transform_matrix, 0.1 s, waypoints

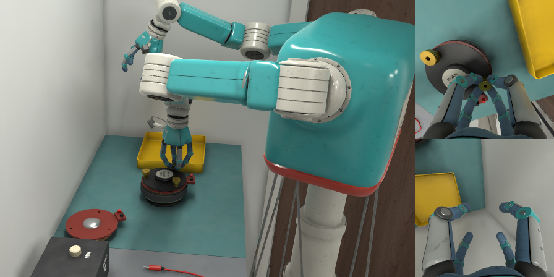R 646 -119 299, 40 11 -91, 83 -45 32, 70, tips 0 -42 124, 41 0 123, 0 42 123, -42 0 123. L 437 -5 87, -1 -1 -100, 67 -74 0, 16, tips 0 15 123, 14 0 123, 0 -14 123, -15 0 123. Base. Camera -169 1129 801, 37 -82 -44, -90 -44 7
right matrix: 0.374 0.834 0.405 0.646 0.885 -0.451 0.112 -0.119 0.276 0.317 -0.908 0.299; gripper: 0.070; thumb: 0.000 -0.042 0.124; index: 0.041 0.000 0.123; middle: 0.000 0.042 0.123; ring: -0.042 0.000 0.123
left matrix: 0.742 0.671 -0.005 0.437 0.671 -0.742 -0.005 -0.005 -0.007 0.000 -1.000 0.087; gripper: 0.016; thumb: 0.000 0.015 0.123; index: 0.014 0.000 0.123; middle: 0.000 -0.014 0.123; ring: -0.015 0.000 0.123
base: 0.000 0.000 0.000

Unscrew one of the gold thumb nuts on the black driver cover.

right matrix: 0.371 0.840 0.396 0.646 0.887 -0.447 0.117 -0.119 0.275 0.308 -0.911 0.299; index: 0.042 0.000 0.123; ring: -0.042 0.000 0.122
left matrix: 0.741 0.672 -0.002 0.437 0.672 -0.741 -0.006 -0.005 -0.006 0.003 -1.000 0.089; gripper: 0.002; thumb: 0.000 0.002 0.116; index: -0.005 0.000 0.111; middle: 0.000 0.005 0.111; ring: 0.006 0.000 0.111
base: 0.000 0.000 -0.001
